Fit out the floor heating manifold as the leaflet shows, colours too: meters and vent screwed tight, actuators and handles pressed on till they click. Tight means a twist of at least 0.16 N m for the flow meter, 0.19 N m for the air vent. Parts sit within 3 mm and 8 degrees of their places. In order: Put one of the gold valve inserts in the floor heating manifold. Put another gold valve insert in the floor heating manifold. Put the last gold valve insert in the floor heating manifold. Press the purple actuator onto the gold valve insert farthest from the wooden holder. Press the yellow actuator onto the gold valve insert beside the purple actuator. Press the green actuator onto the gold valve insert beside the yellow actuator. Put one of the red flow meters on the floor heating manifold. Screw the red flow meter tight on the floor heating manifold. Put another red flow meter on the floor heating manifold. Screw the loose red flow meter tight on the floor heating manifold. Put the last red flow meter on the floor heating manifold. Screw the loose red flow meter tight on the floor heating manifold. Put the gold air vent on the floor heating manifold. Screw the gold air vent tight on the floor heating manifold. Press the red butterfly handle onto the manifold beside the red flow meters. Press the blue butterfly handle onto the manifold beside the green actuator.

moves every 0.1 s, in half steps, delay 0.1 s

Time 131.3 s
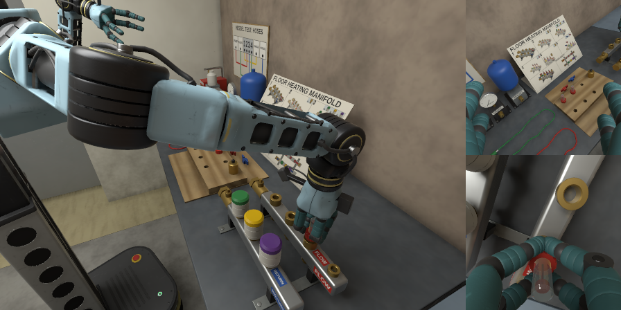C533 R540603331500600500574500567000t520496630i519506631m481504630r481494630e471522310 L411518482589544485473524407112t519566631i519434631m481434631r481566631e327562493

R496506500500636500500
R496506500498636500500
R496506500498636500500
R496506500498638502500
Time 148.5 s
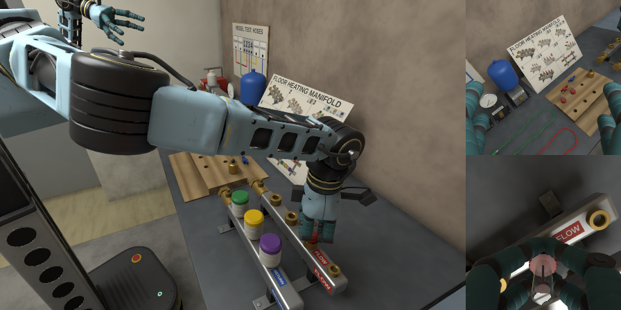C533 R540604331500600500474500403000t519496629i519505630m481505630r481495630e471523310 L411518482589544485473524407112t519566631i519434631m481434631r481566631e327562493

R498498500500628500500
R498498500500590500500
R498498500500548500500
hold
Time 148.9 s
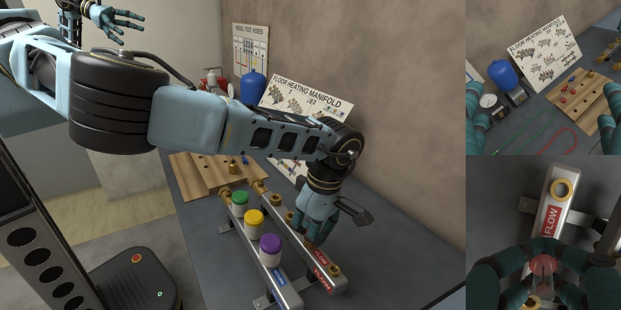C533 R540604331500600500419500441000t519496629i519505630m481505630r481495630e471523310 L412518482589544485473524407112t519566631i519434631m481434631r481566631e327562493

Rt499517490i500473482m500473482r500526482
Rt499515492i500476485m500476485r500524485
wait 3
R498496500
hold
hold
R498496500500496500500t499513493i500478487m500479487r500521487
R498496500500494500500t499503497i500491494m500491494r500509494
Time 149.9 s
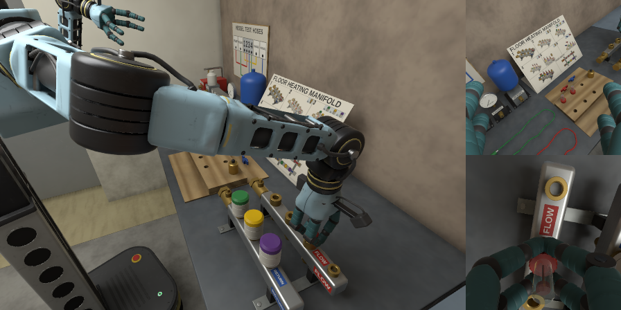C533 R540604331500600500417500444000t519495629i519506630m481505630r481495630e471523310 L412518482589544485473524407112t519566631i519434631m481434631r481566631e327562493

R498496500500492500500t499492501i500505500m500506500r500494500
R498496500500484500500t499489502i500511501m500511501r500489501
R498496500500446500500t499489502i500512501m500512501r500488501
R498498500502406500500t500492501i500511501m500510501r500489501
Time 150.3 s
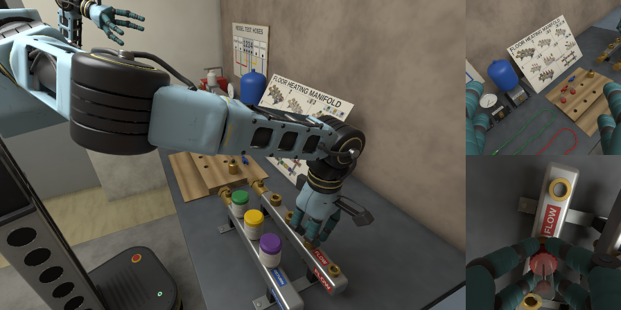C533 R540603331500600500422500437008t518487631i519512630m481512630r481488630e471523310 L412518482589544485473524407112t519566631i519434631m481434631r481566631e327562493

R498502500502376500500t500497500i500504500m500504500r500496500
R498502498502366500500t501500500m500500501
R498502498502362498500t500501500i500498500m500498500r500502500
R498500500502362498500t500501500
